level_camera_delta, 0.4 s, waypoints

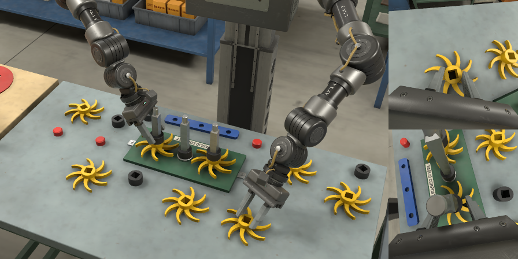R -108 1008 1157, 46 87 -19, -39 0 -92, 57. L 148 1052 869, -48 79 -38, -63 0 78, 41. Base. Camera 1932, 1 65 76, 100 -1 0

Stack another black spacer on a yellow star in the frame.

R467484532502510504500 L486447522500499500490 B500500500
